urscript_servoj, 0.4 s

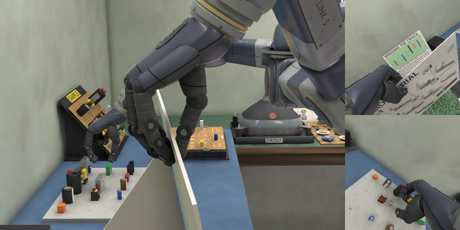R joints 14 90 -101 77 57 -57 64, 599 18 115, 4 2 -100, 97 23 4, 28, tips 15 25 124, 23 68 125, 7 68 125, -10 40 66, -21 39 60. L joints 105 100 -39 37 84 -110 -45, 170 716 378, -3 -10 -99, -97 -24 5, 0, tips 15 -39 123, 20 -52 125, 4 -50 124, -13 -48 122, -28 -50 109. Torso joints 547. Base. Camera 7 1209 531, 30 -93 -22, -95 -30 -3
servoj([0.2395, 1.5777, -1.7573, 1.3499, 1.0021, -0.9957, 1.1173]) # right
rq_move(182) # right
set_thumb([0.015, 0.025, 0.124]) # right
set_index([0.023, 0.068, 0.125]) # right
set_middle([0.007, 0.068, 0.125]) # right
set_ring([-0.010, 0.040, 0.066]) # right
set_little([-0.021, 0.039, 0.060]) # right
servoj([1.8253, 1.7388, -0.6784, 0.6371, 1.4716, -1.9115, -0.7852]) # left
rq_move(255) # left
set_thumb([0.015, -0.039, 0.123]) # left
set_index([0.020, -0.052, 0.125]) # left
set_middle([0.004, -0.050, 0.124]) # left
set_ring([-0.013, -0.048, 0.122]) # left
set_little([-0.028, -0.050, 0.109]) # left
set_torso([0.547])
set_base([0.000, 0.000, 0.0000])

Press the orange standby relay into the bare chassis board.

servoj([-0.1362, 1.5160, -1.7577, 0.8712, 1.0672, -0.9327, 1.0078]) # right
rq_move(181) # right
set_little([-0.021, 0.039, 0.059]) # right
servoj([1.8154, 1.7701, -0.6761, 0.6033, 1.4743, -1.9232, -0.7904]) # left
set_thumb([0.016, -0.073, 0.105]) # left
set_index([0.019, -0.028, 0.111]) # left
set_middle([0.004, -0.043, 0.120]) # left
set_ring([-0.012, -0.043, 0.119]) # left
set_torso([0.537])
set_base([0.000, 0.000, -0.0001])
